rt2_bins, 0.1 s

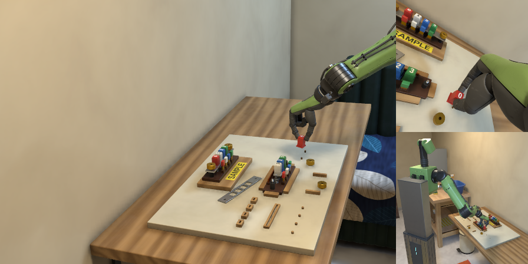R 317 -465 931, -1 -6 -100, 62 -79 4, 7, tips 15 30 125, 16 59 125, 6 44 68, -10 42 60. Base. Camera 954 888 1491, -21 -92 -34, -97 24 -5

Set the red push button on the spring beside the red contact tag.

0 141 140 132 129 127 135 255 128 128 128 128 128 128 128 128 128 128 128 128 128 128 128
